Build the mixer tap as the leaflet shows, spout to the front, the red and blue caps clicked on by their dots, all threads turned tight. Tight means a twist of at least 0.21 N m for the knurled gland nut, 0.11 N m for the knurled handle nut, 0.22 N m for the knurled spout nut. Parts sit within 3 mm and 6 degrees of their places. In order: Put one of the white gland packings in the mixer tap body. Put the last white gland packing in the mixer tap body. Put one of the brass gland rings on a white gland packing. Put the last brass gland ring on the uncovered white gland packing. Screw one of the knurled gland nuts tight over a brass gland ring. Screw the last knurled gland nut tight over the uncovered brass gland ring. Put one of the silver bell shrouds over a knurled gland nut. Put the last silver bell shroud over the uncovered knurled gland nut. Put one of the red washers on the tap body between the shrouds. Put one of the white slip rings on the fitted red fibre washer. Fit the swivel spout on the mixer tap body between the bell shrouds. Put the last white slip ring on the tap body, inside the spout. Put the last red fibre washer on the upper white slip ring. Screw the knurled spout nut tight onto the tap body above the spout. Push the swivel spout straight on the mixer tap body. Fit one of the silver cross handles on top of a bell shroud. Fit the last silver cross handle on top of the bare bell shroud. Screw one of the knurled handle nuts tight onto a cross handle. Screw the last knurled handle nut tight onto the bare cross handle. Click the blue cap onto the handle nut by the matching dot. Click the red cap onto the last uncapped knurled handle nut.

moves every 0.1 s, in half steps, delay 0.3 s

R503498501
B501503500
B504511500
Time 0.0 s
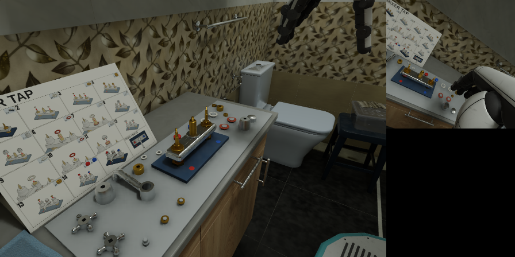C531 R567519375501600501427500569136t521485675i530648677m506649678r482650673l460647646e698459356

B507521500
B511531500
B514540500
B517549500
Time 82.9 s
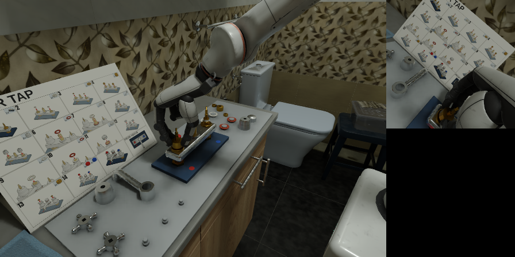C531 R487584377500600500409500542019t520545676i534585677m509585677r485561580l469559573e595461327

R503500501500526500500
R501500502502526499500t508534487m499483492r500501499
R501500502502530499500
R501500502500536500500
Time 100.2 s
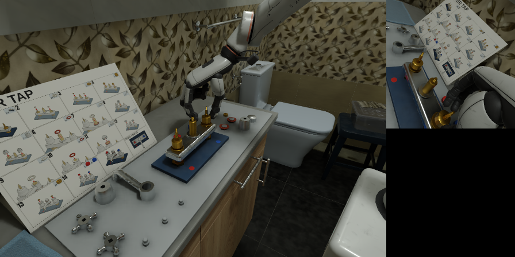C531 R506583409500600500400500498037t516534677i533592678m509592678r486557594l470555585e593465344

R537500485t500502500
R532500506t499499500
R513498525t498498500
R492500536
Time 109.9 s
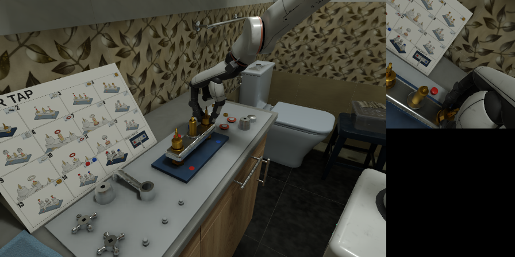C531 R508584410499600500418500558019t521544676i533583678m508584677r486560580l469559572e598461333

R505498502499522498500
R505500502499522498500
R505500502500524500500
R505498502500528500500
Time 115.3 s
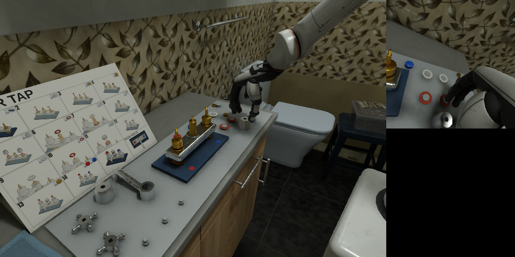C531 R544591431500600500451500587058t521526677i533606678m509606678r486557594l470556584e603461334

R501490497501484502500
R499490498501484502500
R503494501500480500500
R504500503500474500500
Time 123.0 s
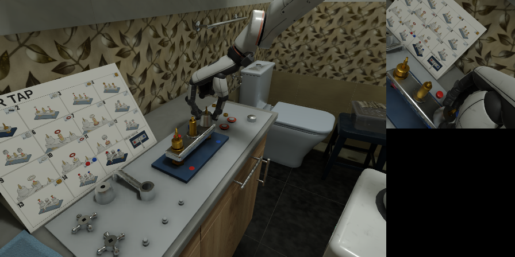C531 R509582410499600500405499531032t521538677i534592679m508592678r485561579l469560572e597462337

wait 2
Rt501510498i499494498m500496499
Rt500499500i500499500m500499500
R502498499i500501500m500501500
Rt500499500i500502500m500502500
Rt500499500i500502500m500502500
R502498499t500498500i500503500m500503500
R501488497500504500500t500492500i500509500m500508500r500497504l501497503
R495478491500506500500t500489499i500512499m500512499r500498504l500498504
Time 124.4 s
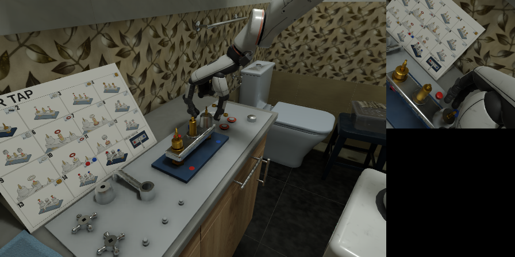C531 R508580409499600500406499534056t521527677i534604678m509604678r486559583l469557576e598461335

R448490421500504500500r500500503l500500502
R444494421500506500500r500500503l500500502
R442500422500506500500r500500503l500500502
R441504425498506501500r500499502l501500502
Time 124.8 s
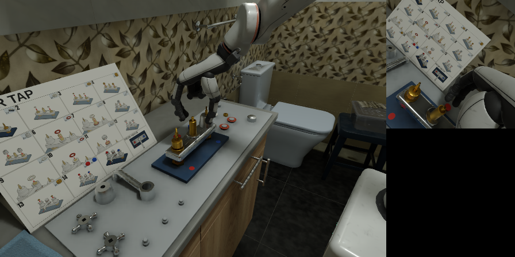C531 R497576393499600500408499538059t521527677i534607678m509606677r486558591l469556581e600460328

R438506428498506501500
R433508431498506501500l501499501
R429508436498506501500
R428514438498506501500
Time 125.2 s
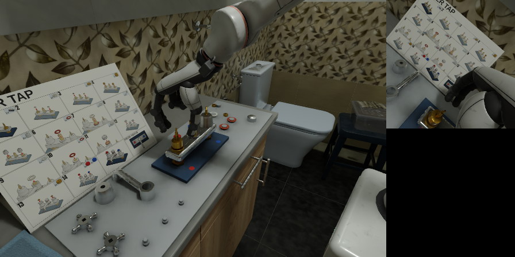C531 R485576378500600500409500542059t521527677i534607678m509606677r486557593l469556584e598460326

R426516444501506502500
R426520448501506502500
R423522452499506503500
R424526458499506503500
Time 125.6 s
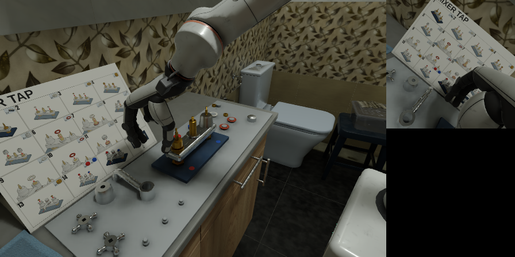C531 R467580363501600500412500547059t521527677i534607678m509606677r486557594l470555584e585463326

R431528462499506503500
R440532466499506503500
R454530472501506502500
R470526477501506502500
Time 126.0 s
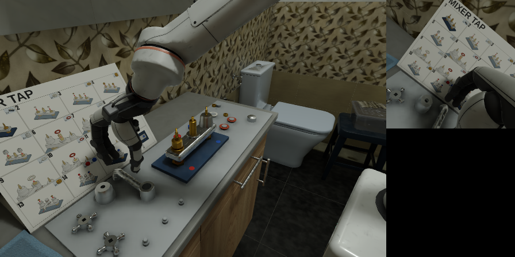C531 R450586353501600500414501551059t521527677i534607678m509606677r486557594l470555584e570470325

R486516485
R494508492500502504500
R498502496499502503500
hold
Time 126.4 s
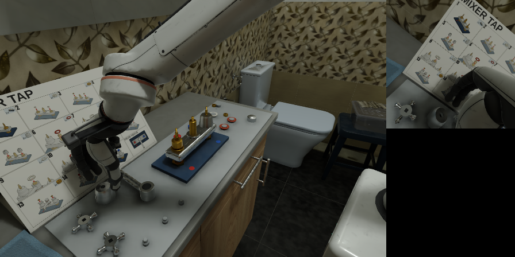C531 R442592347501600500416501554059t521527677i534607678m509606677r486557594l470555584e561475323

hold
hold
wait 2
R504496503
hold
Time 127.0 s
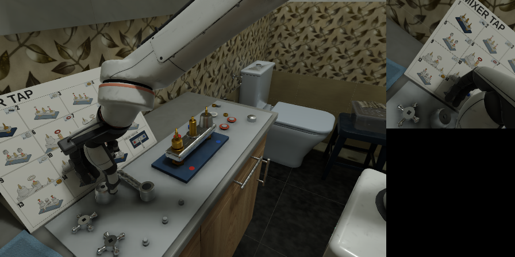C531 R442593347500600500416500555059t521527677i534607678m509606677r486557594l470555584e561475323

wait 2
R502508499t501506500i500495500m500496500
R500518500
R501522502t500505500i500495500m500496500
R501520502t500504500i500495500m500496501
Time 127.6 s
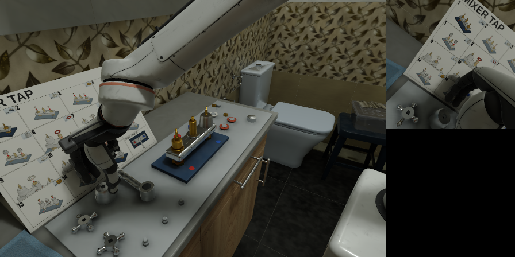C531 R442593347500600500416500555059t521527677i534607678m509606677r486557594l470555584e561475323

R503514501t500504500i500495500m500496501
R503510501t500505500i500495500m500495500
Rt500505500i500495500m500494500
Rt500500499i500495500m500494500
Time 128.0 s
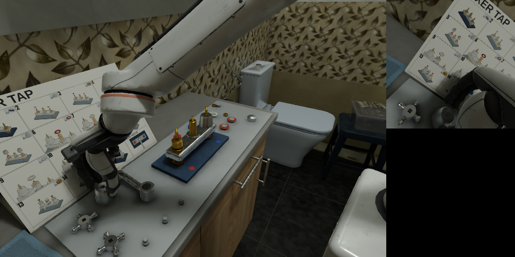C531 R441598347500600500416500555045t521534677i534599678m508601678r486557594l470555584e559477324

Rt500498500i500495500m501495500
Rt500504499i499499500m500498499
Rt501514498i499498499m500497498r500500497l500501498
Rt501521495i499495498m500494497r500500496l501500496
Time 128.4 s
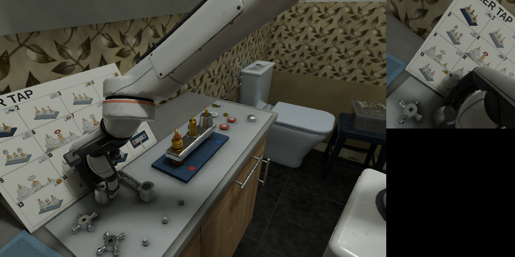C531 R441599347500600500416500555037t522536677i534593678m508594679r486557594l470555584e558477324

Rt501520495i499492498m500492497r500500496l501501496
Ri499490498m500490497r500500496l501501496
R502496499r500500496l501501496
R502490499r500501496
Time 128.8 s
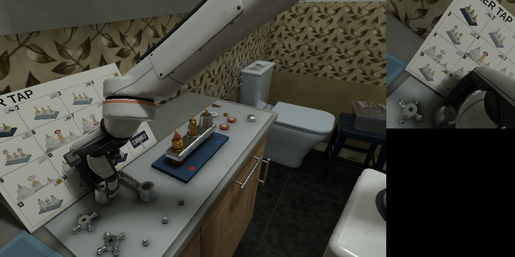C531 R441599347500600500416500555033t521539676i534594678m509594678r486557590l470556581e558477324

R504482500501502502500i498491497r500501496l500501497
R512468505501510502500t502518495r500501496l500501497
R523458510500518500500
R536446517500522500500r500501497l500501497
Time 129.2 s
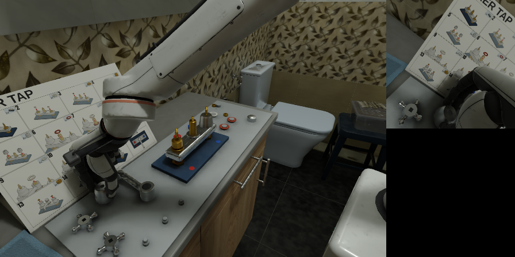C531 R441598347500600500416500555033t521539676i534593678m509594678r486557585l470557577e559476324

R550440526500522500500
R563432535499522498500r499502498l500501498
R573432541499522498500
R580436546
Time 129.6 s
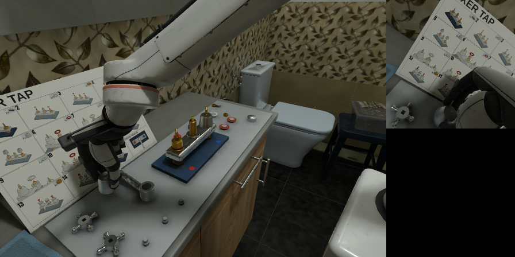C531 R447589350499600500425499566033t521539676i534593678m509594678r486558581l469558573e567471323

R583440547501504497500t503518496r500502499
R584444549
R584448549
R578458547
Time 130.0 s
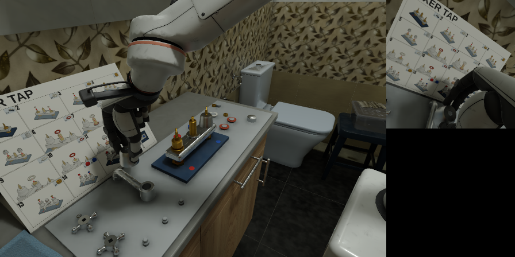C531 R462575360498600500433499574033t521539676i534593678m509594678r486560580l469559572e583463323

R569466546
R555478541
R540488533
R524496524
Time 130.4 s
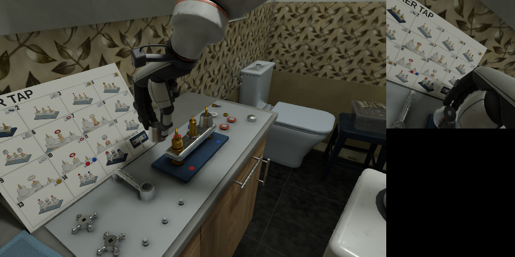C531 R479565370499600500433499575033t522539677i534593678m509594678r486561579l469559572e599460322

R511500517
hold
R502498504
hold
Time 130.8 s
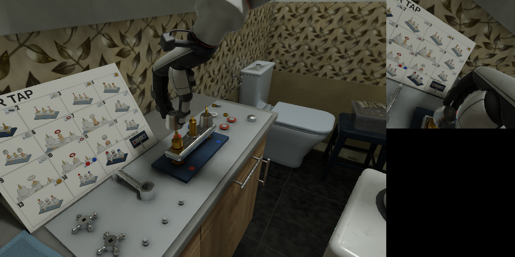C531 R486563376499600500433500575033t522539677i534593678m509594678r486561579l469559572e602459321

hold
R504502498502500499500
R504506495503500496500
R503514496
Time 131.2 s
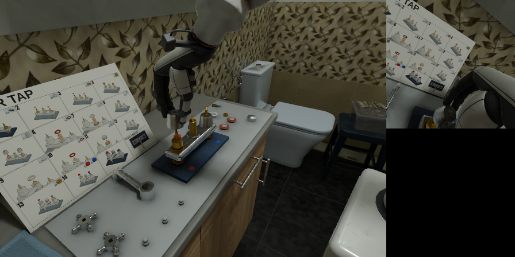C531 R486563377500600500433500575033t522539677i534593678m509594678r486561579l469559572e602459321

R502520499
R502522499
R502520499
R503520501
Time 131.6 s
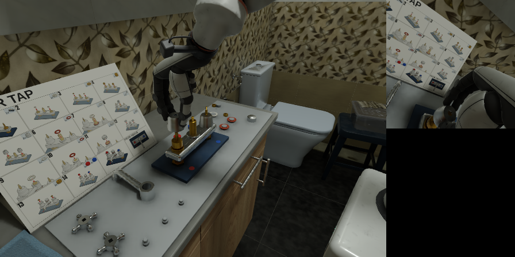C531 R487567377502600501434500575033t522539677i534593678m509594678r486561579l469559572e600459322

R503520501
R503520501
R503520501
R503522501
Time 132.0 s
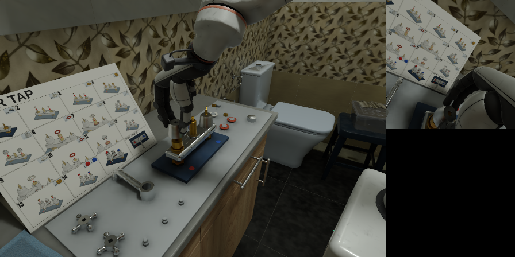C531 R487571377502600501433500575033t522539677i534593678m509594678r486561579l469559572e599460322

R502520499
R503512501
R501502502
R500498500
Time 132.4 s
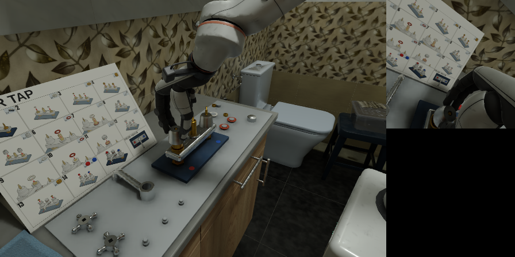C531 R487577377502600501433500575033t522539677i534593678m509594678r486561579l469559572e596460324

R501500497
R504500498
R506500499
R505498502
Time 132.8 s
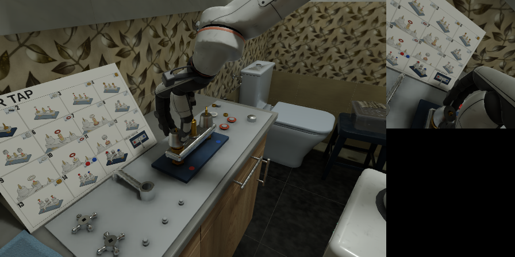C531 R486578377502600501433500575033t522539677i534593678m509594678r486561579l469559572e595460324

R504500503
R501506502
R502512499
R502514499
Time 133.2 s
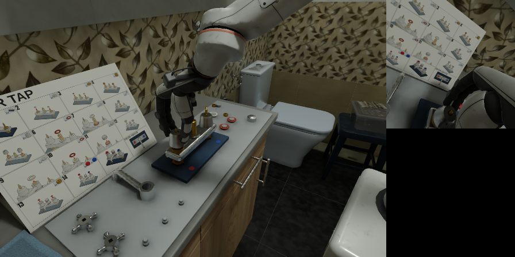C531 R487578377501600501433500575033t522539677i534593678m509594678r486561579l469559572e595460324

R502514499
R503512501
R503508501t501518495i499492498m499491496
hold
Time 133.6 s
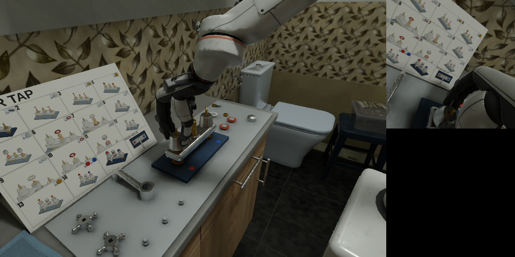C531 R487581377502600501433500575033t522539677i534593678m509594678r486561579l469559572e594461324

hold
Rt501514497i499494499m500493498
Rt500505499i500498499m500498499
Rt500499500i500501500m500501500
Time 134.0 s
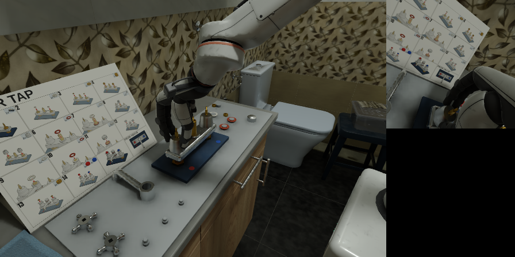C531 R487583377501600501433500575033t522539676i534593678m508593677r486561579l469559572e593461325

Rt500499500i500501500m500501500
Rt500498500i500502500m500502500
R502496499t500498500i500502500m500502500
R502486499t500494500i500506500m500506500r500499502l500499502
R502478499500498500500t500491500i500510500m500510500
R503476501500484500500r500497508l500499506
R504476500498470501500r500498506l502496506
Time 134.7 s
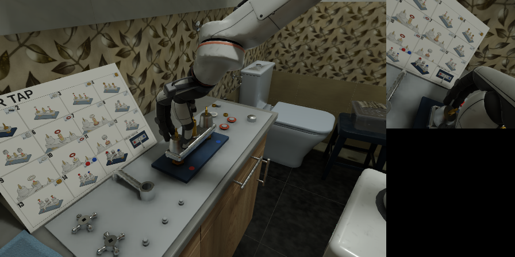C531 R487582377501600501433500575042t522535677i534597678m508598678r486561580l469559572e594461324

R504476500498468501500l501498508
R503476501499470503500r500500503l501499506
R502478504499472503500m501500500r500500503
R504476503498478501500r500500503l501500502
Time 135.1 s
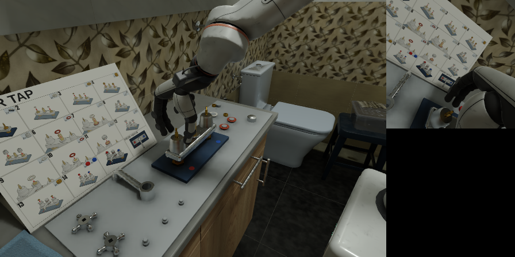C531 R487577376501600501422500562057t521527677i534606678m508606678r486558587l470555580e598460324

R503480501498486501500r500500503
R502490499498494501500r500500503l500500501
hold
Rr500499502
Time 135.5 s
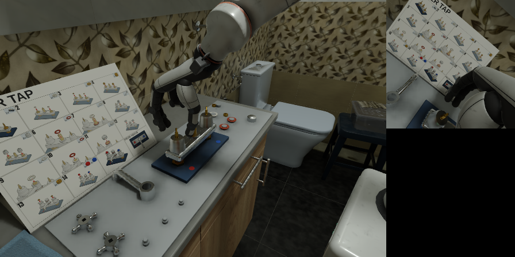C531 R487572377500600501413500549058t521527677i534606678m509606678r486558590l470555584e600460324

hold
hold
hold
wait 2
Rt500499501i499502501m500499500
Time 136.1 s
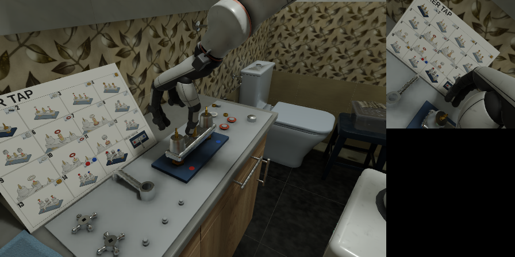C531 R487572377500600500412500547058t521527677i534606678m509606678r486557594l469555585e600459324

Rt499490502i497513503m498488495
Rt500475502i494527502m498468471
Rt500468500i493535498m499459444
Rt501469496i492525496m501473439
Ri493515496m501491463
Rm501499486
Rm500500495
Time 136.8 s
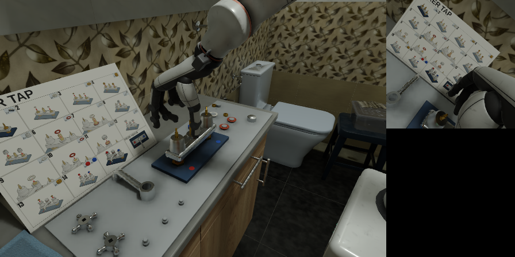C531 R487572377500600500412500547084t521497679i527640679m507565632r486557594l469555585e600459324

hold
hold
R517490507499498503500t500510502i500496502
R533482517497498504500t500516502i500491502
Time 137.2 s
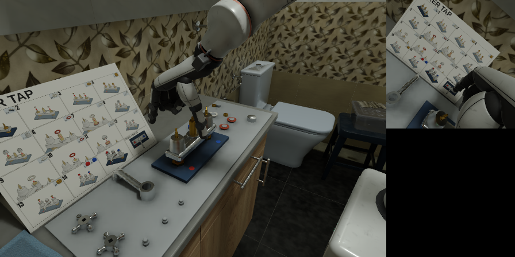C531 R487572377500600500412500547099t522485675i521649676m508562607r486557594l469555585e600459324

R550480532496498502500t500517501i500489501
R559484548496498500500t500512500i500488501
R564490564496498502500t499511500i500488500
R571498576496496502500t499513500i500488500
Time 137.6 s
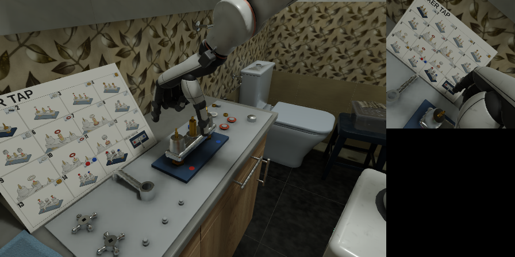C531 R490570378499600500412499547088t522494677i522644677m508562605r486557594l469555585e603459323

R569506581496496500500t500514500i500489500
R565512586t501510498i500488500
R557524585498498501500t500508494i500488498
R555536584498498501500t500508487i500488491
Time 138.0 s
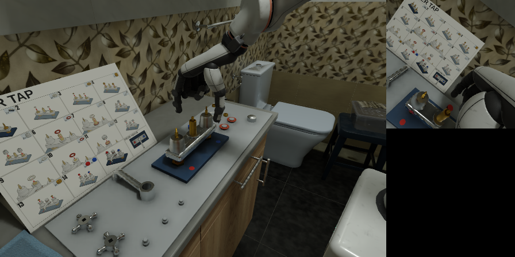C531 R505568394497600496410499545059t521513677i522625678m508562605r486557594l469555585e607459323

R548548581497498499500t500508484i500489485
R541560576498498501500t500503492i500496491
R534572566498498501500t501502494i501497491
R530580559498498501500
